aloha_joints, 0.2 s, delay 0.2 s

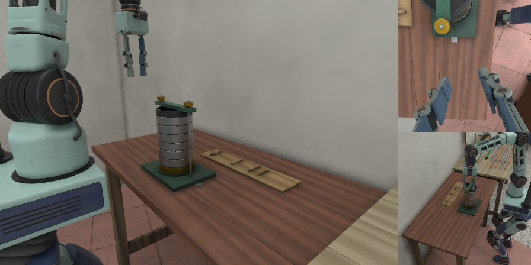R joints -35 8 8 93 -2 78 117, 358 287 352, 1 0 -100, -96 -28 -1, 46. Torso joints 320. Base. Camera -24 -561 373, 59 76 -27, 79 -62 -2
[-0.603, 0.141, 0.139, 1.626, -0.031, 1.370, 2.034, 0.33, 0.320, 0.000, 0.000, 0.000]

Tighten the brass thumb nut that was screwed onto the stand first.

[-0.640, 0.158, 0.165, 1.592, -0.032, 1.389, 2.095, 0.33, 0.320, 0.000, 0.000, 0.000]
